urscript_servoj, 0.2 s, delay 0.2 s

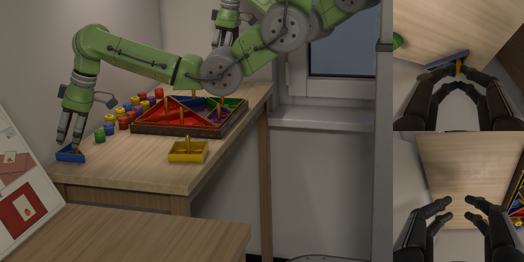R joints 24 -27 71 77 127 145 11, 445 -336 854, 17 0 -98, 0 100 0, 24, tips 18 -20 146, 18 20 146, -18 20 146, -18 -20 146. L joints 9 13 30 67 141 110 65, 633 303 794, 32 11 -94, -34 94 0, 4, tips 18 9 146, 18 -11 146, -18 -6 145, -18 4 145. Torso joints 638. Base. Camera -202 1566 1340, 35 -87 -34, -94 -35 -6
servoj([0.4107, -0.4689, 1.2361, 1.3382, 2.2125, 2.5287, 0.1853]) # right
rq_move(207) # right
set_thumb([0.018, -0.020, 0.146]) # right
set_index([0.018, 0.020, 0.146]) # right
set_middle([-0.018, 0.020, 0.146]) # right
set_ring([-0.018, -0.020, 0.146]) # right
servoj([0.1616, 0.2209, 0.5273, 1.1704, 2.4635, 1.9163, 1.1327]) # left
rq_move(246) # left
set_thumb([0.018, 0.009, 0.146]) # left
set_index([0.018, -0.011, 0.146]) # left
set_middle([-0.018, -0.006, 0.145]) # left
set_ring([-0.018, 0.004, 0.145]) # left
set_torso([0.638])
set_base([0.000, 0.000, 0.0000])

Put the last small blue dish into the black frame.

rq_move(206) # right
set_middle([-0.018, 0.019, 0.147]) # right
set_ring([-0.018, -0.019, 0.147]) # right
servoj([0.1590, 0.2129, 0.5520, 1.1829, 2.4414, 1.9504, 1.1058]) # left
rq_move(254) # left
set_thumb([0.018, -0.013, 0.134]) # left
set_index([0.018, 0.021, 0.127]) # left
set_middle([-0.018, 0.022, 0.127]) # left
set_ring([-0.018, -0.024, 0.127]) # left
set_base([0.000, 0.000, -0.0001])
